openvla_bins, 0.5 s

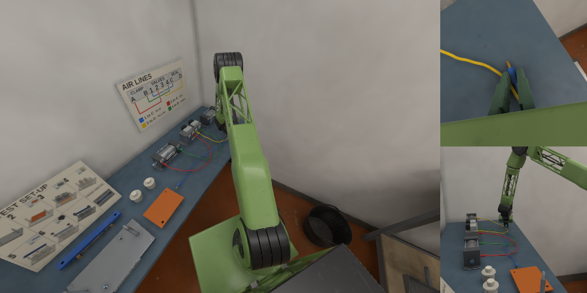R 112 -120 1308, 42 23 88, 70 52 -48, 14. Base. Head -23 47. Camera 877, 0 -69 -73

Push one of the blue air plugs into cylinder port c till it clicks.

118 106 112 126 101 96 0 128 128 128 128 128
